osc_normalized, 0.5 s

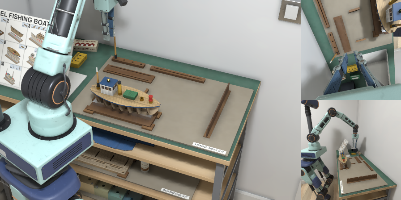R 523 225 1011, 0 0 -100, -96 -29 0, 24. Camera -630 -931 2017, 60 49 -64, 64 -77 0

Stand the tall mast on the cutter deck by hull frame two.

[0.491, 0.302, -0.135, 0.000, 0.000, 0.000, 0.65]
